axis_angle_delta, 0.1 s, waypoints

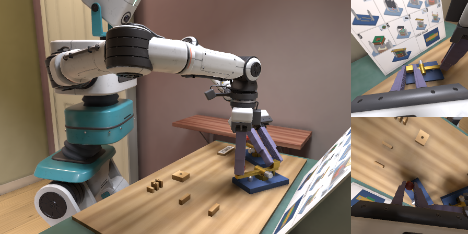R 523 -245 73, 0 0 -100, 13 99 0, 27. L 624 -174 72, 41 -64 -65, -84 -54 0, 24. Base. Camera 444 -926 359, -13 97 -22, 99 14 0

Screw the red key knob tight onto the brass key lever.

right position: 0.0 0.0 0.0; rotation: 0.00 0.00 -1.00 54.9; gripper: 2.0
left position: 0.0 0.0 0.0; rotation: -0.94 -0.02 -0.35 0.4; gripper: 0.0
base: 0.0 0.0 0.0
